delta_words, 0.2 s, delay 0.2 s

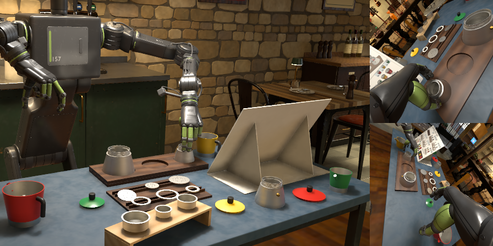R -392 315 1291, 0 100 0, 100 0 -3, 86, tips 15 -4 124, 24 97 126, 6 97 126, -10 40 66, -21 39 60. L 29 492 1558, -2 100 1, -14 -1 99, 64, tips 15 -7 125, 24 -86 125, 7 -86 125, -10 -41 64, -22 -39 56. Base. Camera 567, 2 26 97, 100 -6 0

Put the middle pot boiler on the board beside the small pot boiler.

R right 0t500499500i500501500m500500500r500500500l500500499 L up 16 away 1 cw 1 close 1t500500500i500499500m500500500r500500502l501500503
